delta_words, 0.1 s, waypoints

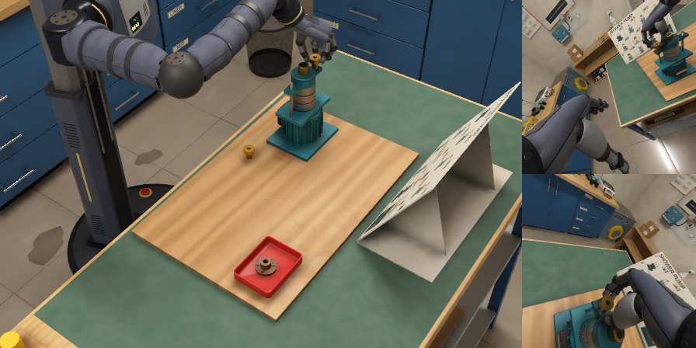R 100 1023 1451, 0 100 0, 99 0 15, 19, tips 15 30 124, 23 64 125, 6 64 126, -10 40 62, -21 39 56. L 12 930 1802, 0 100 0, -89 0 45, 96, tips 15 12 123, 21 -106 124, 4 -106 125, -13 -107 122, -28 -104 102. Base. Camera 1261, -2 70 71, 100 3 0

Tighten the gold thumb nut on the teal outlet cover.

R right 1 cw 15 close 15t501514496i499495499m500490496r500500499l501501499 L right 1 B500500500
